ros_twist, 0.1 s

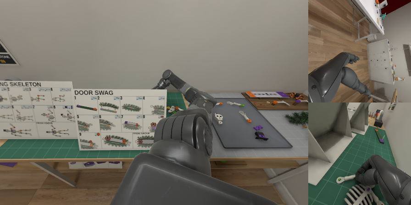R 237 -611 27, -11 40 -91, 94 33 3, 0, tips 15 40 124, 18 48 125, 6 43 71, -10 40 63, -21 39 57. L 403 609 102, 100 0 -6, 3 -82 57, 96, tips 15 12 123, 21 -106 124, 4 -106 125, -13 -107 122, -28 -104 102. Base. Head -69 41. Camera 28 -78 556, 25 -70 -66, -93 -36 2

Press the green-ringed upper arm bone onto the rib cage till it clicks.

right_twist: {linear: {x: 0.000, y: 0.000, z: 0.000}, angular: {x: 0.00, y: 0.00, z: 0.00}}
right_gripper: {position: 0.000}
right_thumb: {thumb_x: 0.000, thumb_y: 0.000, thumb_z: 0.000}
right_index: {index_x: 0.000, index_y: 0.000, index_z: 0.000}
right_middle: {middle_x: 0.000, middle_y: 0.000, middle_z: -0.010}
right_ring: {ring_x: 0.000, ring_y: -0.001, ring_z: -0.009}
right_little: {little_x: 0.005, little_y: -0.007, little_z: -0.013}
left_twist: {linear: {x: 0.000, y: 0.000, z: 0.000}, angular: {x: 0.00, y: 0.00, z: 0.00}}
left_gripper: {position: 0.096}
left_thumb: {thumb_x: 0.000, thumb_y: 0.000, thumb_z: 0.000}
left_index: {index_x: 0.000, index_y: 0.000, index_z: 0.000}
left_middle: {middle_x: 0.000, middle_y: 0.000, middle_z: 0.000}
left_ring: {ring_x: 0.000, ring_y: 0.000, ring_z: 0.000}
left_little: {little_x: 0.000, little_y: 0.000, little_z: 0.000}
cmd_vel: {linear: {x: 0.000, y: 0.000}, angular: {z: 0.00}}
head: {pan: 0.00, tilt: 0.00}
